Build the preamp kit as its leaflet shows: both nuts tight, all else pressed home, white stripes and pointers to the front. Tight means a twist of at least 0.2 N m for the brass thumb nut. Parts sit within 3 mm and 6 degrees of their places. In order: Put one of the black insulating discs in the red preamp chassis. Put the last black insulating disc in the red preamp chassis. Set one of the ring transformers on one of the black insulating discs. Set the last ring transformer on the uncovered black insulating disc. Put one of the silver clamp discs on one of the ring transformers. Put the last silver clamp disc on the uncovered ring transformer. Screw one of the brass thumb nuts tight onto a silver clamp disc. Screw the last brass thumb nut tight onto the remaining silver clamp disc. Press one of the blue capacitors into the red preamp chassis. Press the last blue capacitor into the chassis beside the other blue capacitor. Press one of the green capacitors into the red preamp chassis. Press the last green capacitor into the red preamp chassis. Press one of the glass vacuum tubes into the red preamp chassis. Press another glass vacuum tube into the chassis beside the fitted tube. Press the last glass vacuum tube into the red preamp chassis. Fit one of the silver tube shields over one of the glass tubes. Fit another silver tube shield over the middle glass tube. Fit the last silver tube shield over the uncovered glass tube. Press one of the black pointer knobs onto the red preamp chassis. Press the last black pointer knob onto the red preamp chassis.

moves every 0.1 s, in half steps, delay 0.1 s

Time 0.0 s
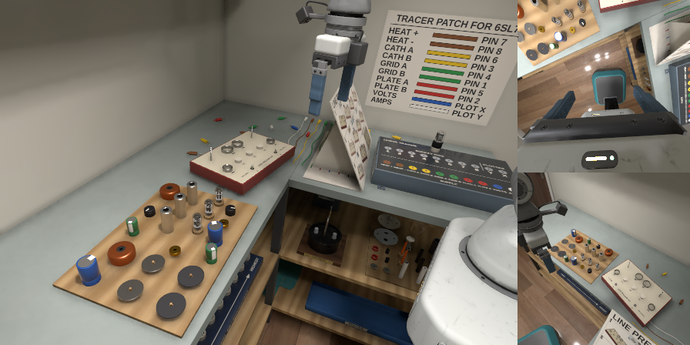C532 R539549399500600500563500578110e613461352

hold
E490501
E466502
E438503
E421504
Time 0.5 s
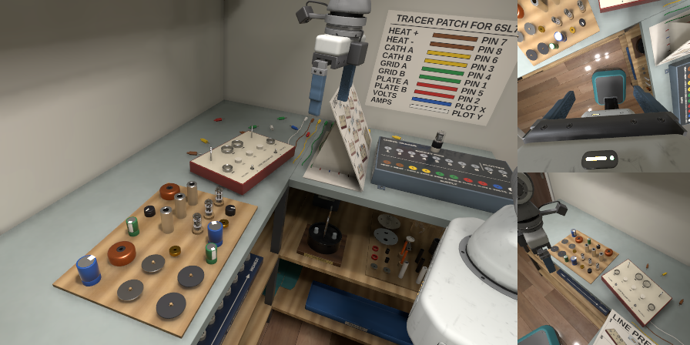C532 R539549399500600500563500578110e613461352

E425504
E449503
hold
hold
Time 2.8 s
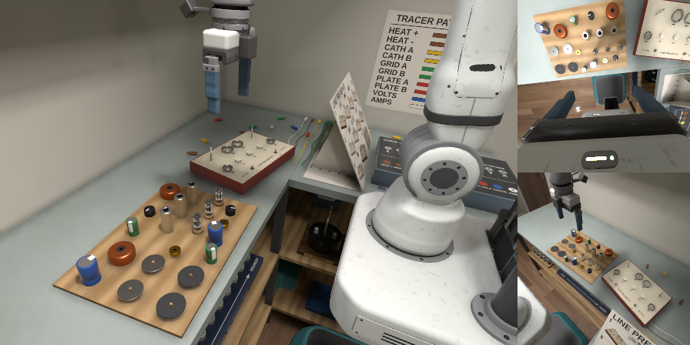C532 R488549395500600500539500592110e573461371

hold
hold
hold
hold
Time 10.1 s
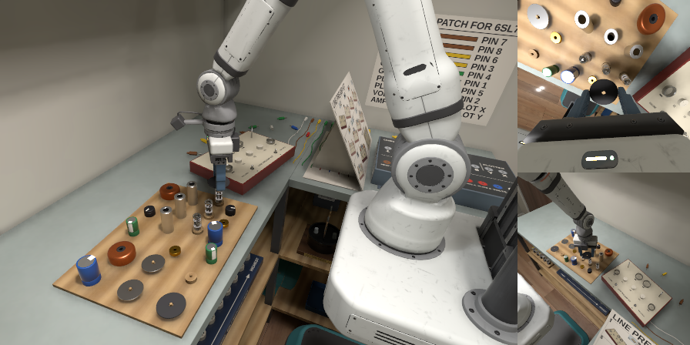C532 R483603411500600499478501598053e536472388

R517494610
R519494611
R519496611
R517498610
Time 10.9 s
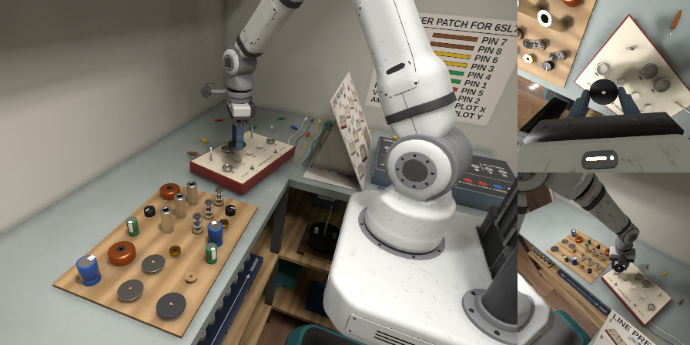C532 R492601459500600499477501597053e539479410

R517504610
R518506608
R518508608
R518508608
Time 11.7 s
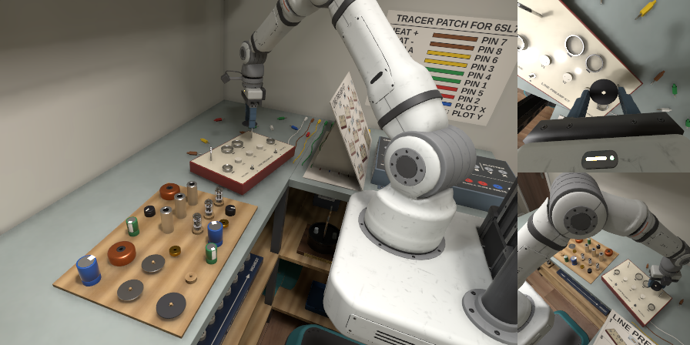C532 R500604505500600499477501597053e539498436

R504510525
R502504507500498500500
hold
R500500497500500500500
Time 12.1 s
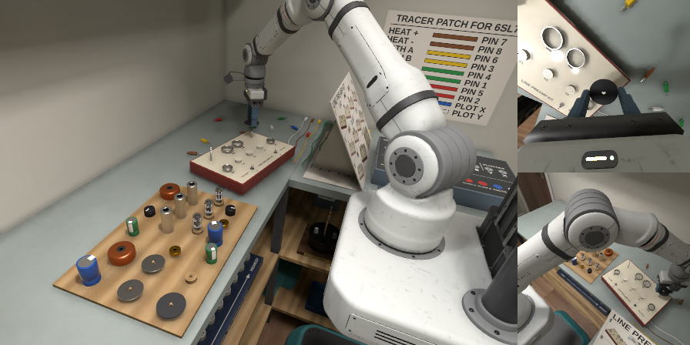C532 R502607513500600500477500597053e539503441

hold
R501506501
R501514501
R501518501
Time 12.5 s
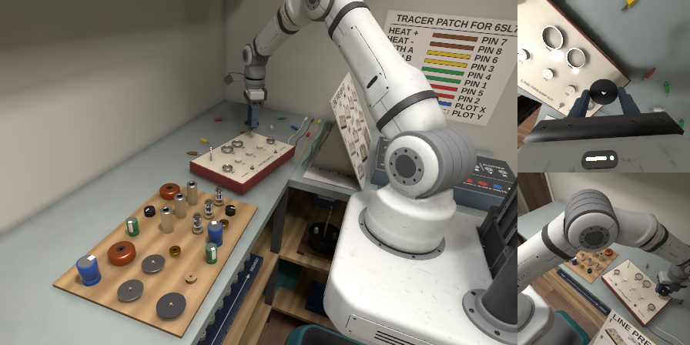C532 R502608513500600500477500597053e539503441

R500514500
hold
hold
hold
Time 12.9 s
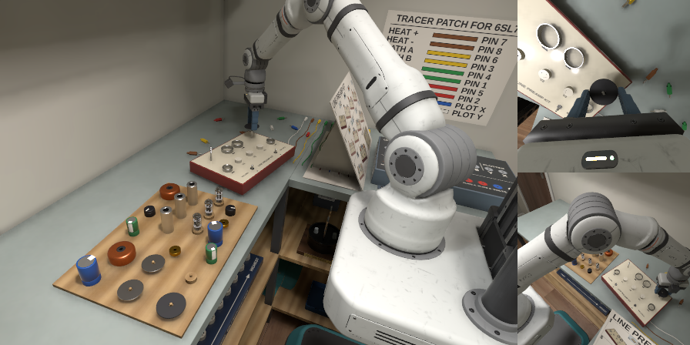C532 R502610513500600500477500597053e539504442

R500516500
R500532500
R500542500
R500542500
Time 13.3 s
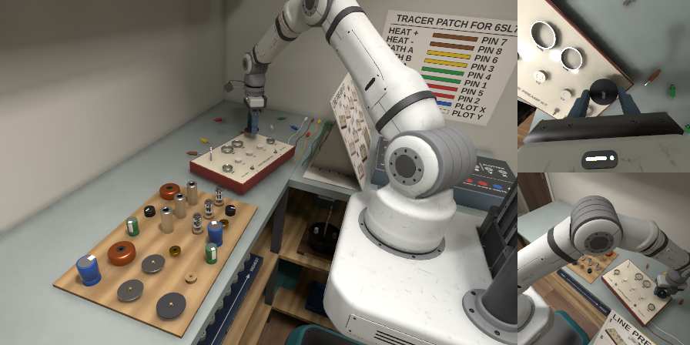C532 R502615513500600500477501597053e539506443

R500534500
R500524500
R500512500
hold
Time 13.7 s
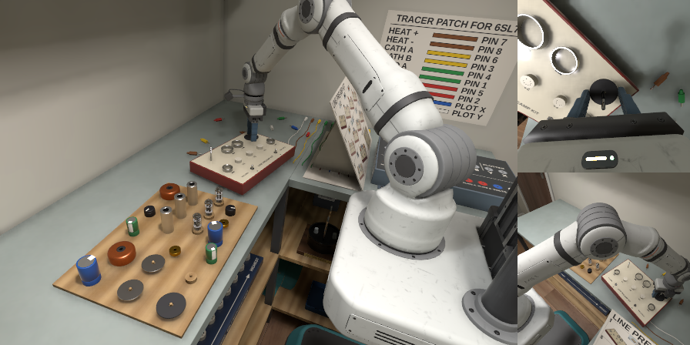C532 R502621513500600500477500597053e537510445

hold
R500500500500500500511
hold
hold
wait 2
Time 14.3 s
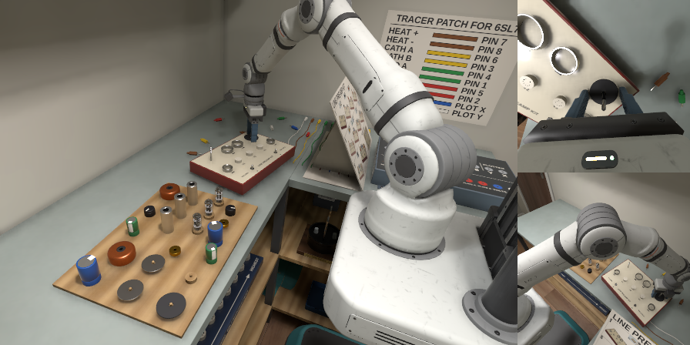C532 R502622513500600500477500597063e537510445

hold
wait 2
R500486500
R500468500
R500452500
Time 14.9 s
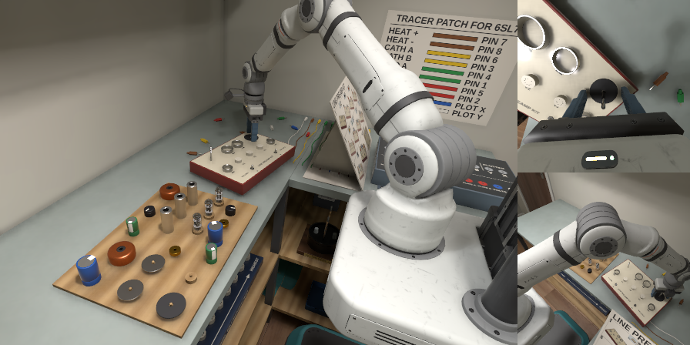C532 R502620513500600500477500597064e538510445

R500444497
R499444489
R496450472
R488462441
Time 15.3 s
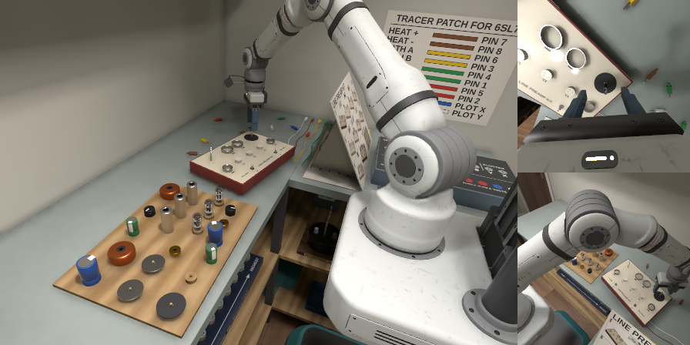C532 R502608511500600500477500597064e539503441

R483474412
R482484395
R480492391
R480498391
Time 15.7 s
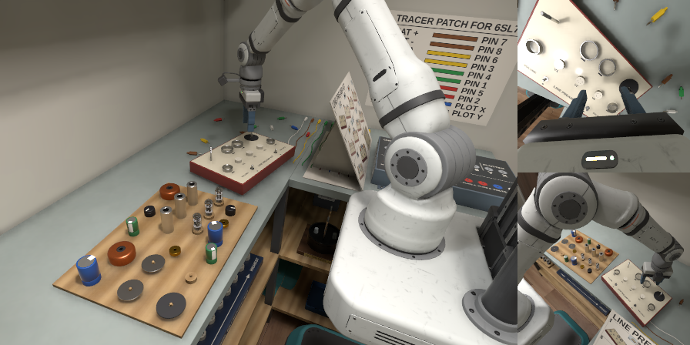C532 R498603492500600500477500597064e539492430

R479500392
R479500392
R479502392
R480506391
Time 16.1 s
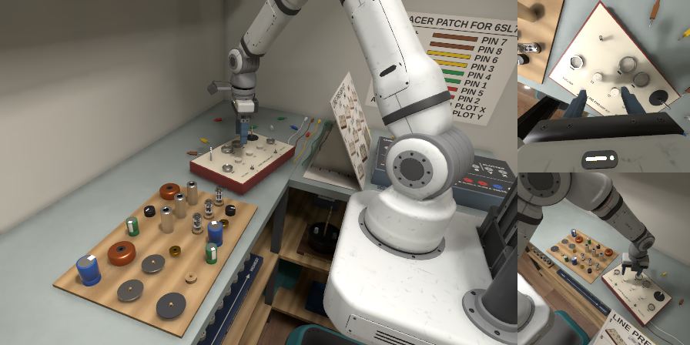C532 R493603468500600500477500597064e538483417

R480506391
R480506393
R480508393
R479510392
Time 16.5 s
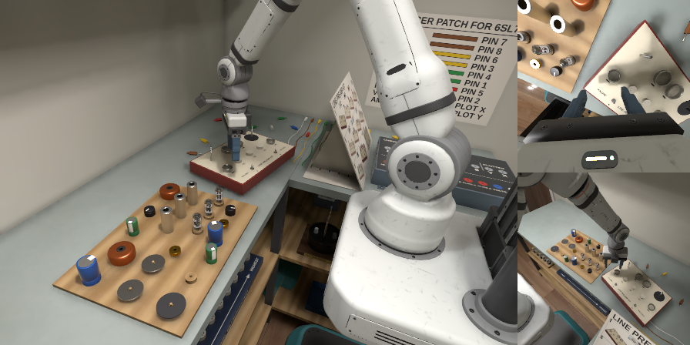C532 R488605445500600500477500597064e536478406

R479510392
R480510393
R480510393
R479512392
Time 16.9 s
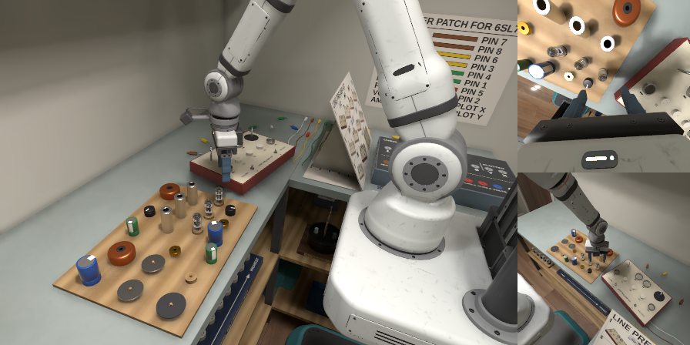C532 R483607421500600500477500597064e534475395

R479512392
R480514393500498500500
R479514395
R479514392
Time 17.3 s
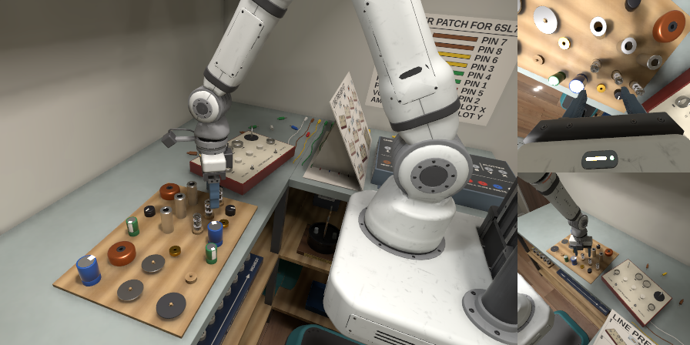C532 R479610398500600501476499597064e530475384

R479516392
R478516394
R478518394
R478518394
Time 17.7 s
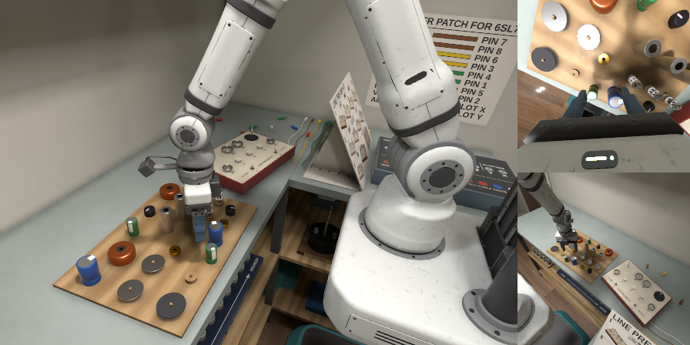C532 R474614374500600501476499597064e525476373

R479520395
R478524396
R479526401
R483524423
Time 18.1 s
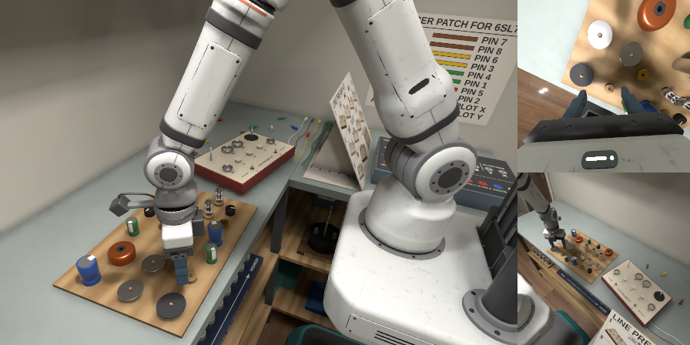C532 R469619351500600501476499597064e519481360

R487522448
R493514475
hold
R500500500
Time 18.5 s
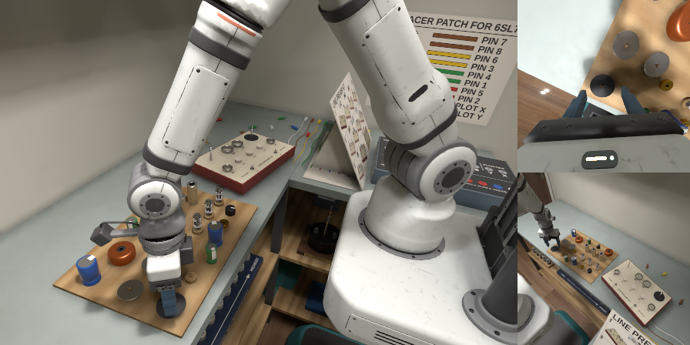C532 R467622341500600500476500597064e516485353

hold
R500502500
R500516497
R500530497
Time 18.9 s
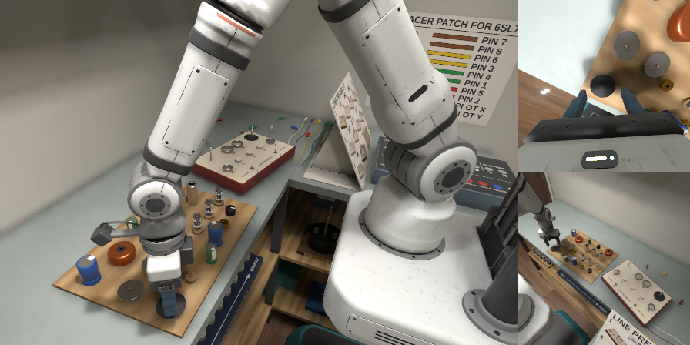C532 R467623342500600500476500597064e515485353

R499532499
R499524499
R500512500
hold
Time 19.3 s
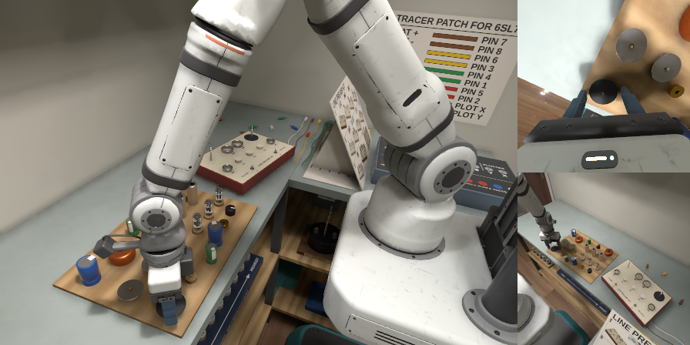C532 R467629341500600500476500597064e511489352

hold
R500498500500500500482
hold
hold
hold
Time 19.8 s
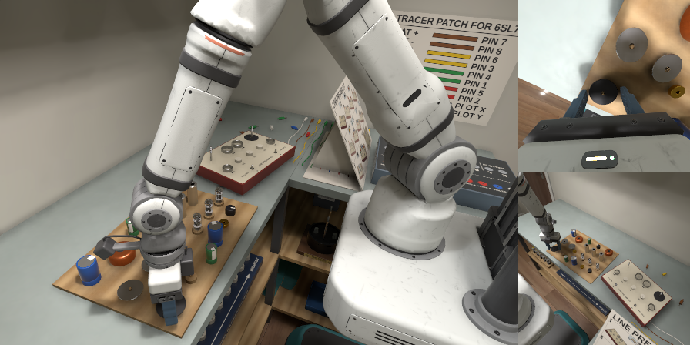C532 R467629341500600500476500597057e511489352

hold
hold
hold
R500500500500500500490
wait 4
R500486503
R501470511
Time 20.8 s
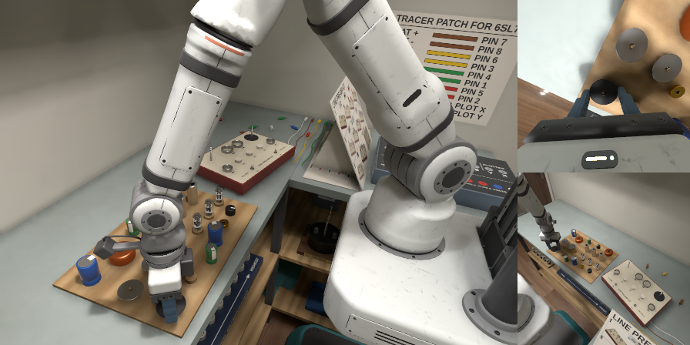C532 R467629341500600500476500597053e511489352

R501462538
R502464566
R502466588
R502468596
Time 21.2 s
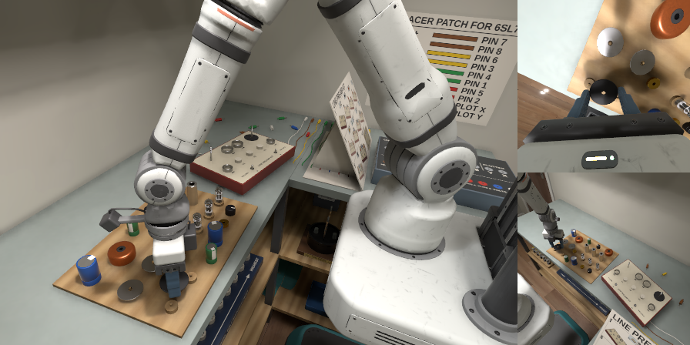C532 R467621351500600500476500597053e515484357

R502470599
R502470602
R501472603
R501474603500498500500
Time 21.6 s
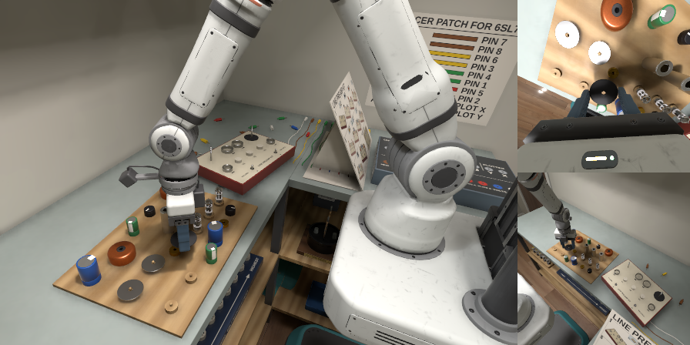C532 R468614373500600499476501597053e520480370

R502476602
R500478602
R501478603503500500500
R501480603
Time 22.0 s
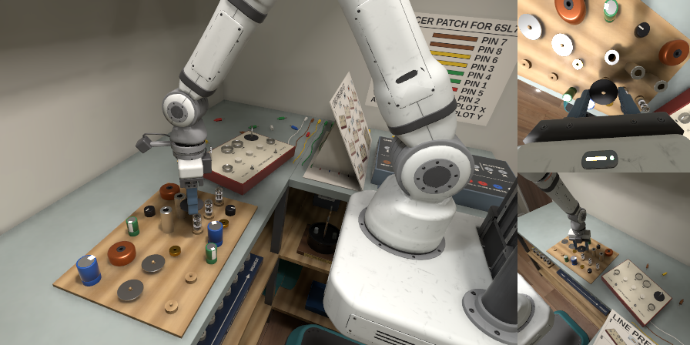C532 R468609396500600499475501597053e524478381

R501480603
R501482603
R501484603
R501484603500498500500
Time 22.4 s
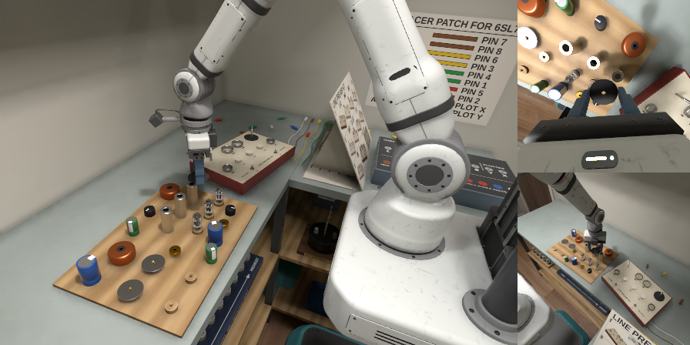C532 R469605419500600500475500597053e526478391

R503486605
R503490605
R500492605
R501496603
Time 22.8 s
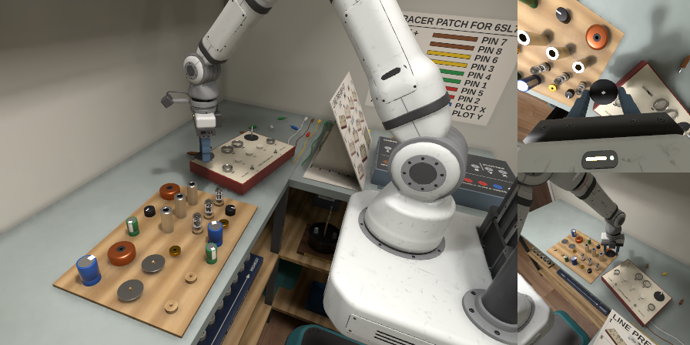C532 R470602441500600499474501597053e527481402

R501502603
R501510598
R501522571
R502528542
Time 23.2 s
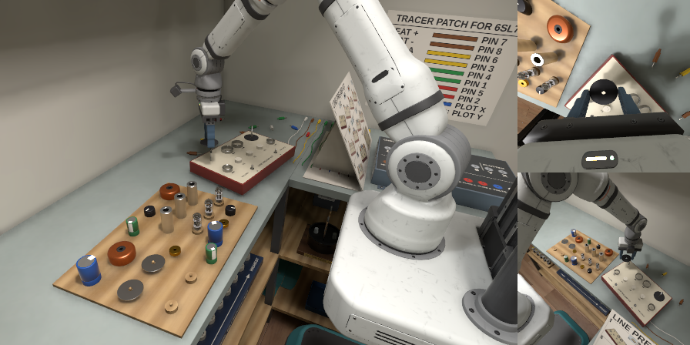C532 R470604463500600499474501597053e526488413

R501518517
hold
hold
hold
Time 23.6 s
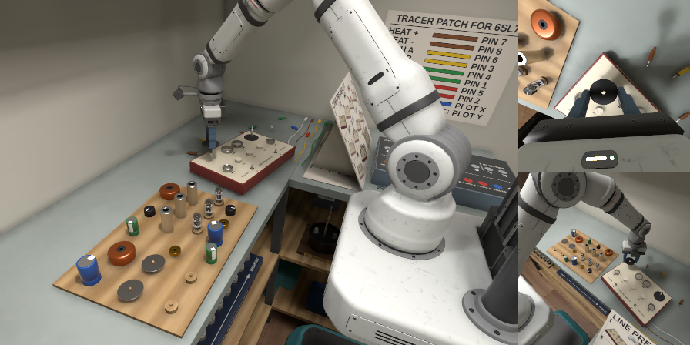C532 R470607467500600500474500597053e525491417

R500500500
R500504500
R500510500
R500514500
R500514500
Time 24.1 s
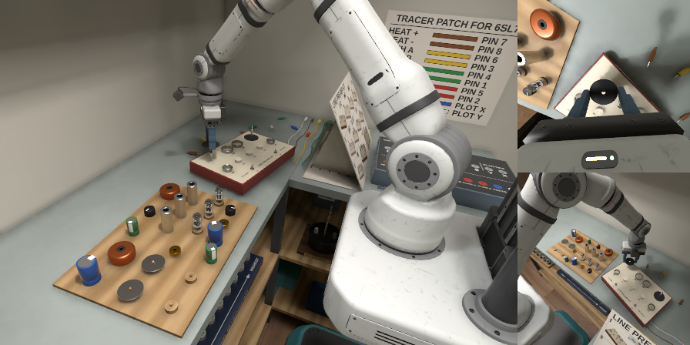C532 R470608466500600500474500597053e524492417

R500510500
hold
hold
hold
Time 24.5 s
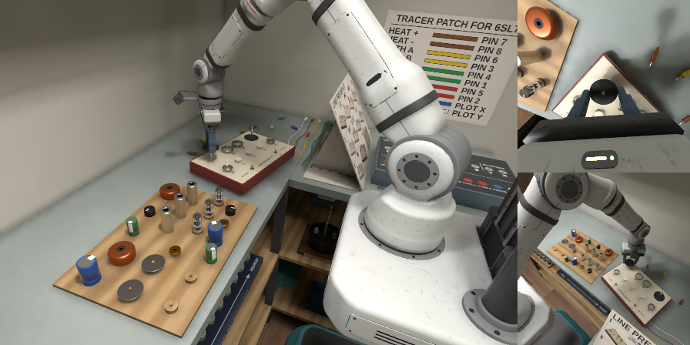C532 R470610467500600500474500597053e524493418

R500516500
R501532499
R500542500
R500540500
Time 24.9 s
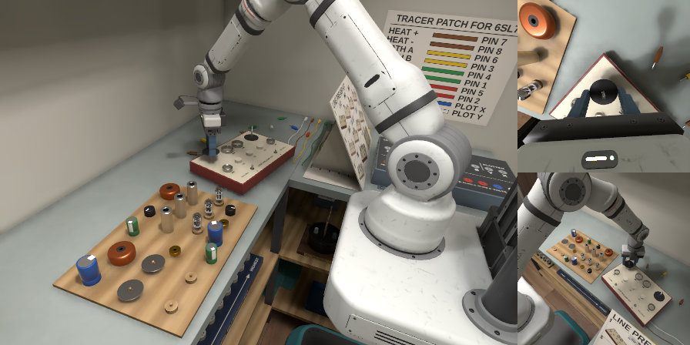C532 R470615466500600500474500597053e522495419

R500534500
R500524500
R500512500
hold
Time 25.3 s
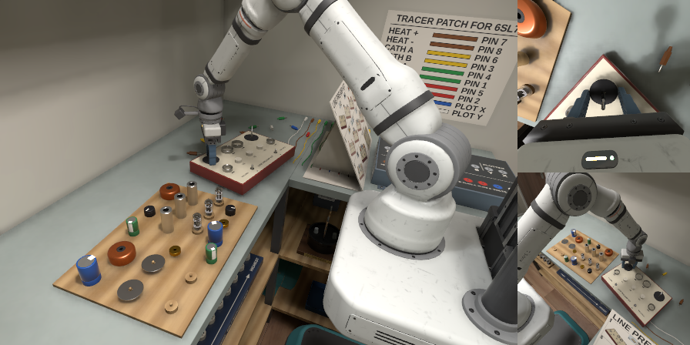C532 R470621467500600500474500597053e520498421

hold
R501500499500500500511
hold
R500500500
hold
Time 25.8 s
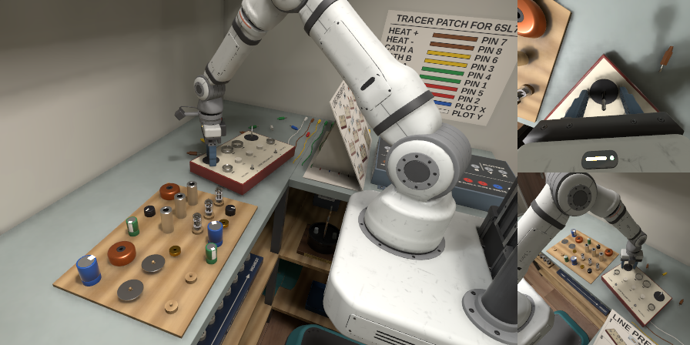C532 R470622466500600500474500597063e520498421

R500500500
hold
hold
R500486500
R500472500
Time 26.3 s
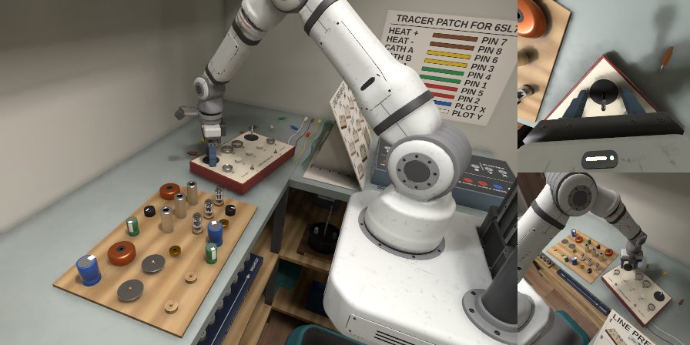C532 R470621466500600500474500597064e520499421

R500458500
R500450500500500500503
R497448497
R494452489
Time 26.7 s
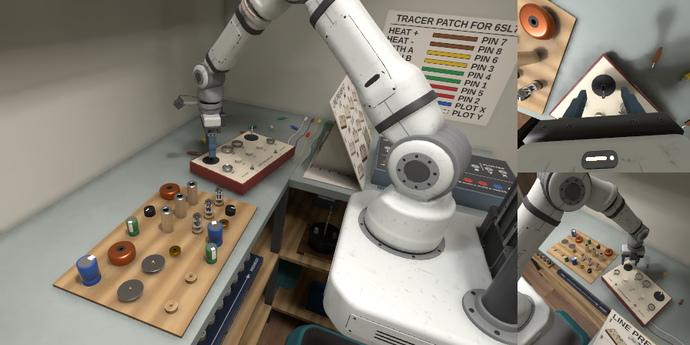C532 R470612466500600500474500597065e522494419

R480468466
R465484444
R452502427
R446512419
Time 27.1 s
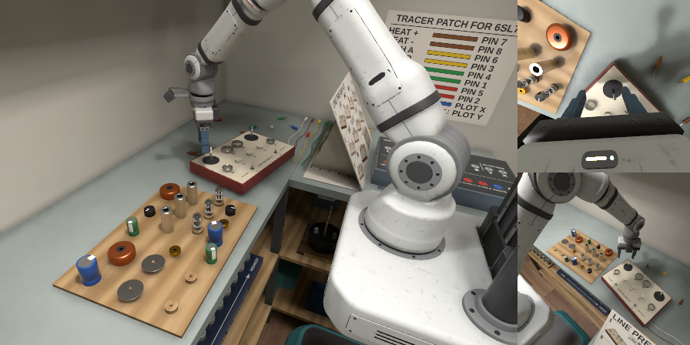C532 R464606458500600500474500597067e523490413

R446520416
R448524418
R451532420
R454536429500502500500
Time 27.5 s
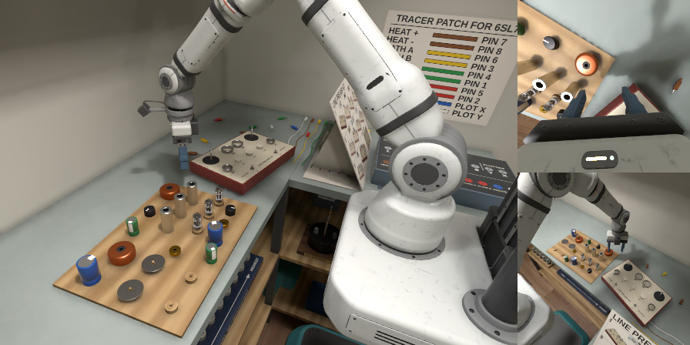C532 R453611440500600500474500597067e515492405

R466536448
R481532470
R492518488
R498506496
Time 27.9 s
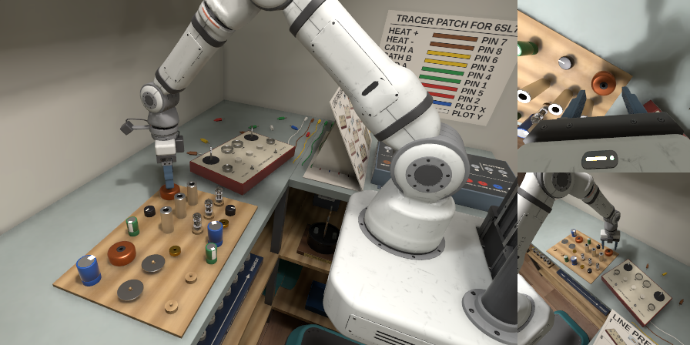C532 R446618430500600500475500597067e508497401

hold
hold
R499514501
R497530503
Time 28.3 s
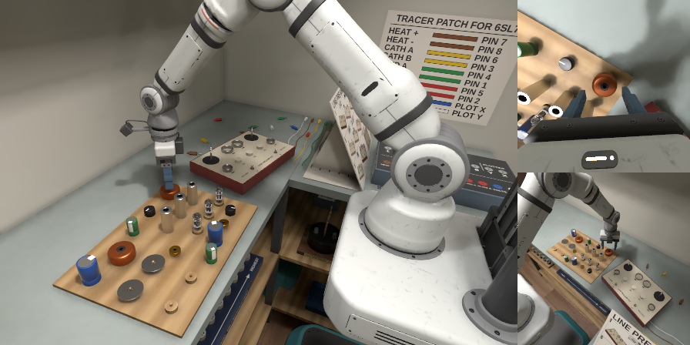C532 R446619430500600500475500597067e508497401

R497540503
R499542501
R500534500
R500522500
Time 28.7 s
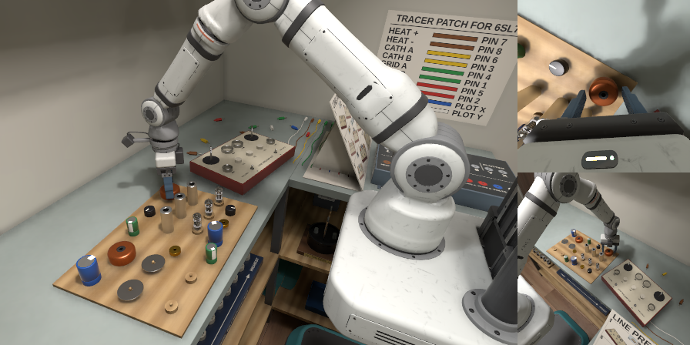C532 R446628430500600500475500597067e505502402

R500510500
hold
hold
R500498500500500500481
hold
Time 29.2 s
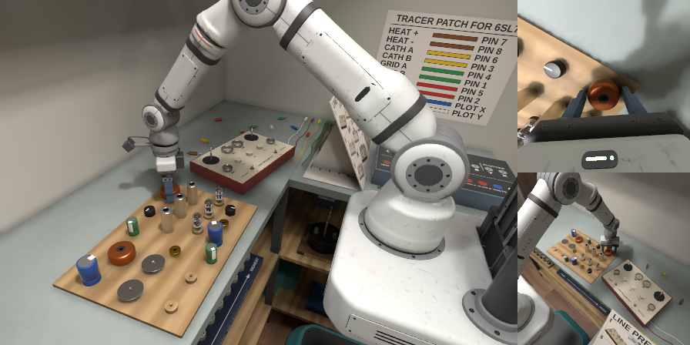C532 R445630430500600500475500597067e504504403

hold
hold
hold
hold
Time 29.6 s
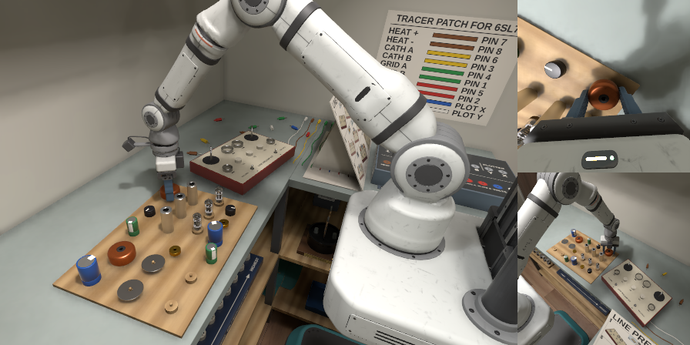C532 R445630430500600500475500597055e504504403

hold
R501500499500500500490
hold
hold
R500500500
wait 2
R501476501
R505450507
R515428525
R531420544
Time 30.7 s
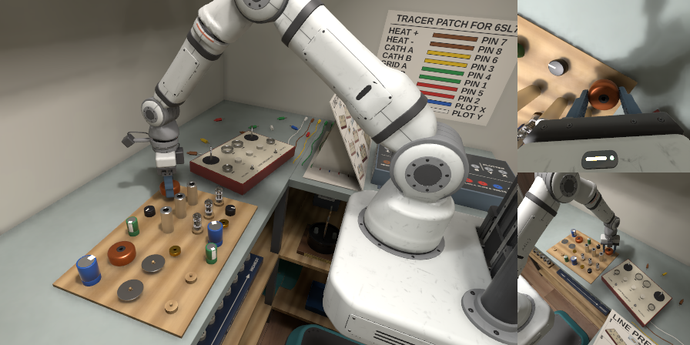C532 R446625431500600500475500597055e506501402

R541428562
R548444573
R552456579
R555464582500502500500
